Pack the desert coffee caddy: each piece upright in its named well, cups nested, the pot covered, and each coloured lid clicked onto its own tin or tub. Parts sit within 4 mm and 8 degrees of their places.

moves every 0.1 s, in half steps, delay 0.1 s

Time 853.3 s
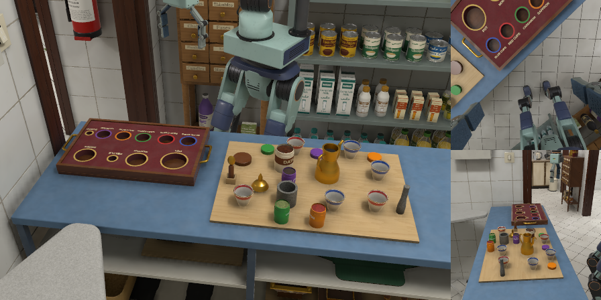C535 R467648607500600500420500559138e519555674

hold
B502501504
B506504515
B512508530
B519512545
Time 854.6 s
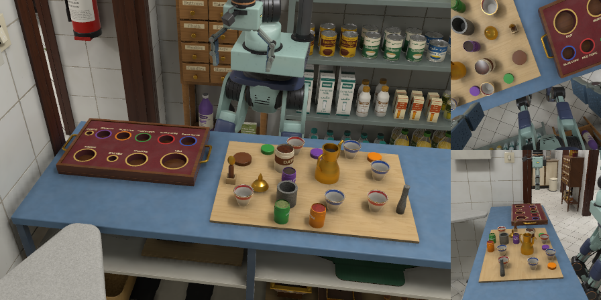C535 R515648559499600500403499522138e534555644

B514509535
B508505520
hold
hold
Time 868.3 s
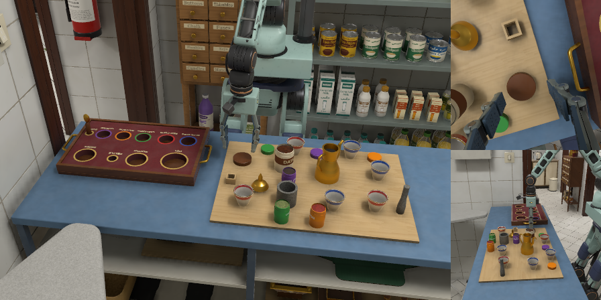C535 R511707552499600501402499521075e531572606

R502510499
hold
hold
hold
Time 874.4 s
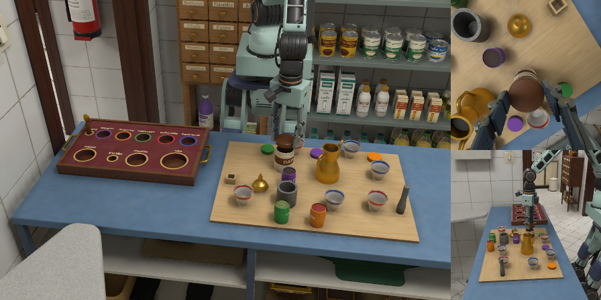C535 R544694541500600500414500552057e550569610

R500506500
R500510500
R499512498
R500512500
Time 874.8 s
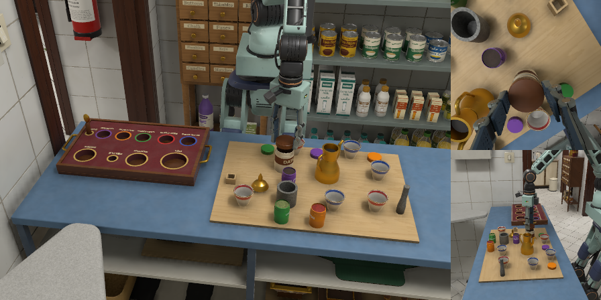C535 R544696541500600500415500552057e550569610

R500512500
R500510500
R500510500
R498512501
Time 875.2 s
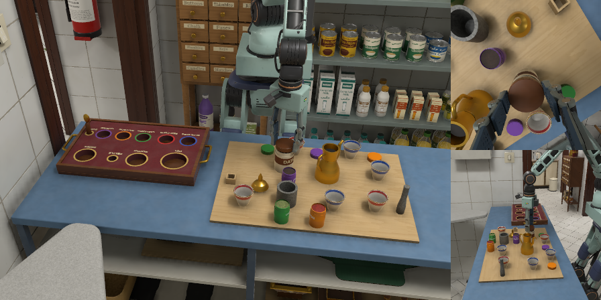C535 R544698541500600500415500552057e550570608

R498512501
R500512500
R500510500
R500512500
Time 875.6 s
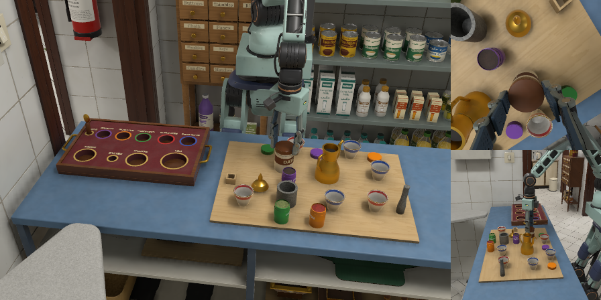C535 R544701541500600500414500552057e550571607

R499512498
R499510498
R500500500
hold
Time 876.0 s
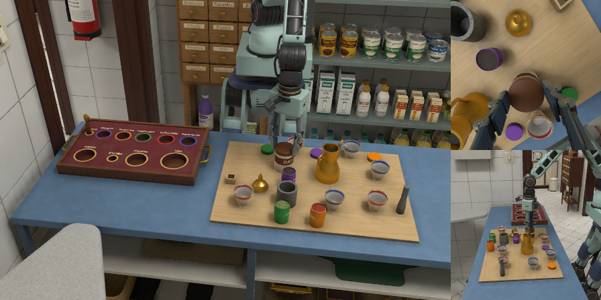C535 R544702541500600500415500552057e550572606

hold
hold
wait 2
R499508498
R499514498
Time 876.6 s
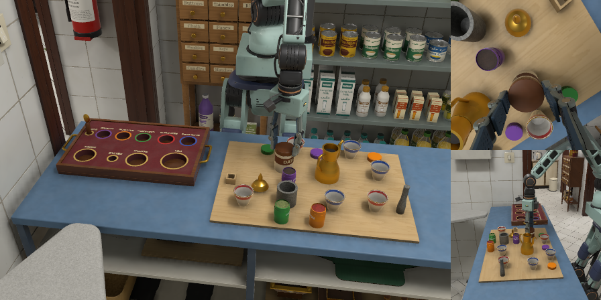C535 R544702541500600500415500552057e550572607

hold
hold
R500508500
R500502500500500500510
R500500500
